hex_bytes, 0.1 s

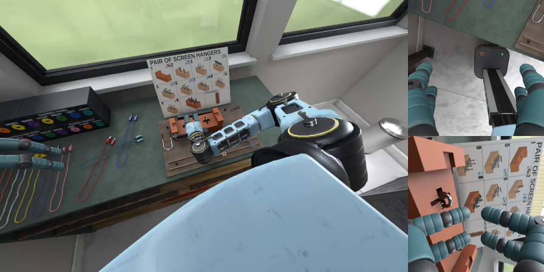R -67 500 396, -28 34 90, -2 -94 35, 11, tips 19 -14 109, 19 13 109, -19 14 109, -19 -14 109. L -342 250 62, 0 100 0, 81 0 59, 112, tips 19 66 131, 19 -66 131, -19 -66 131, -19 66 131. Base. Head -36 58. Camera 630, 0 85 52, 100 0 0

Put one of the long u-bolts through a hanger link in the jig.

7FB8057FE800800800E55800800800800800800800800800800800800800800800800800800000800800800800800800800800800800800800800800800800800
